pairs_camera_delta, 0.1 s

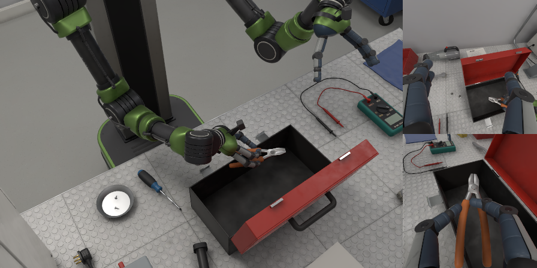R 158 52 1298, 81 29 51, 21 68 -71, 27, tips 0 -23 144, 12 8 141, -12 35 148. L 351 -162 1073, 29 96 -2, -95 29 -12, 126, tips 0 75 145, 12 -74 147, -12 -74 147. Camera 1251, -4 -60 -80

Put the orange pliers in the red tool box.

R: position x=+42 y=+49 z=+9 rotation rx=-0.2 ry=-1.6 rz=+1.3 grip=-15 thumb thumb_x=+0 thumb_y=+17 thumb_z=-6 index index_x=+0 index_y=+0 index_z=+0 middle middle_x=+0 middle_y=-31 middle_z=-9 | L: position x=+0 y=+0 z=+0
